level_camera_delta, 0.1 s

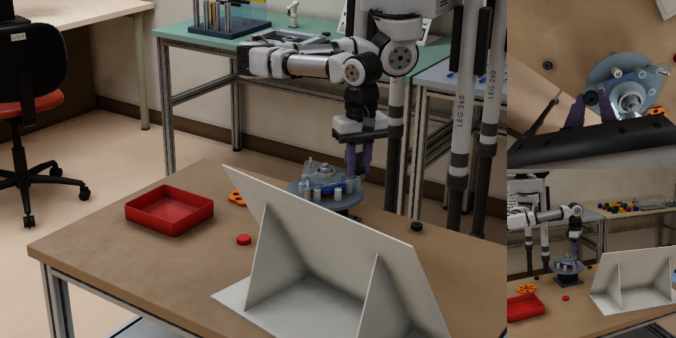R 220 671 1525, 0 100 0, -96 0 -28, 24. Base. Camera 1591, -1 40 92, 100 1 0

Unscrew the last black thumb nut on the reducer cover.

R500500500500500500515 B500500500
